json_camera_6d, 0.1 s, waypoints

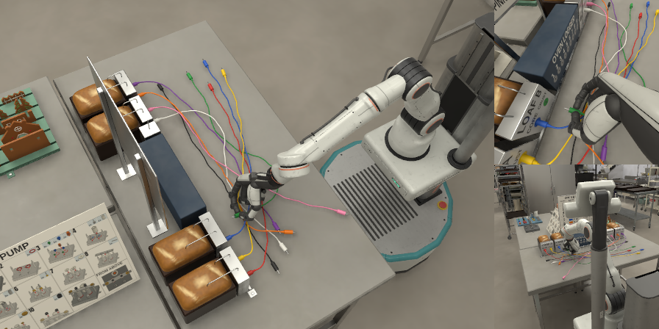R -23 165 1682, -29 89 35, -47 -45 76, 0, tips 25 52 155, 29 78 157, 9 64 89, -14 61 80, -31 59 73. Base. Camera 1583, 4 -51 -86
{"arm": {"position": [-0.023, 0.165, 1.682], "rotation": [-0.832, -0.050, -0.553, -0.475, -0.452, 0.755], "gripper": 0.000, "thumb": [0.025, 0.052, 0.155], "index": [0.029, 0.078, 0.157], "middle": [0.009, 0.064, 0.089], "ring": [-0.014, 0.061, 0.080], "little": [-0.031, 0.059, 0.073]}, "base": [0.000, 0.000, 0.000]}

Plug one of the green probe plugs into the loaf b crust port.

{"arm": {"position": [-0.023, 0.166, 1.682], "rotation": [-0.825, -0.044, -0.564, -0.487, -0.452, 0.748], "gripper": 0.001, "thumb": [0.029, 0.064, 0.149], "index": [0.028, 0.067, 0.151], "middle": [0.009, 0.064, 0.089], "ring": [-0.015, 0.061, 0.079], "little": [-0.031, 0.059, 0.072]}, "base": [0.000, 0.001, 0.000]}
